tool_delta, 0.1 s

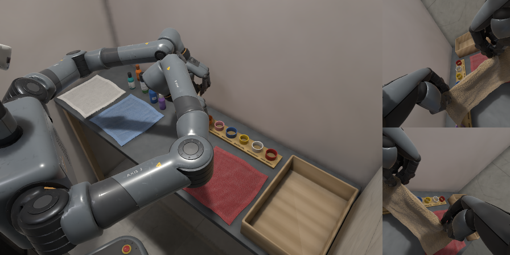R -18 703 711, 0 100 -1, 100 0 -3, 0, tips 13 46 120, 24 57 124, 6 61 125, -13 53 121. L -2 706 877, -1 100 0, -98 -1 20, 0, tips 18 -44 121, 25 -59 125, 6 -57 125, -13 -51 121. Base. Camera 933, -3 72 69, 100 4 0

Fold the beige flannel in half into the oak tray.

R499501500500500500500t509530481i498478489m500485493r500500500 L500499500500500500500t505468480i498528487m500512494r500501500 B528499436
